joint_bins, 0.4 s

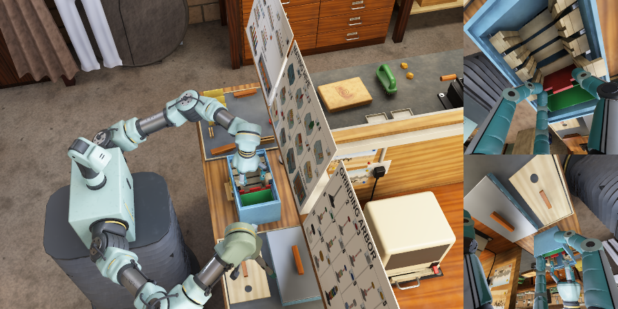R joints 129 56 -98 84 -100 122 54, 484 -321 229, 13 34 -93, -50 84 23, 101, tips 0 -109 130, 29 16 146, -29 17 147. L joints 113 4 -92 62 -108 126 18, 522 -21 145, -10 -5 -99, 99 2 -10, 36, tips 0 64 146, 7 -1 146, -7 -1 145. Torso joints 234. Base. Camera 414 -936 1527, 5 60 -80, 98 -16 -7

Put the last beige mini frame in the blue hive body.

128 128 128 128 128 128 128 183 128 128 128 128 128 128 128 128 128 125 129 129 133 128 125 133 126 128 128 128 128 128 128 128 128 128 128 128 128 128
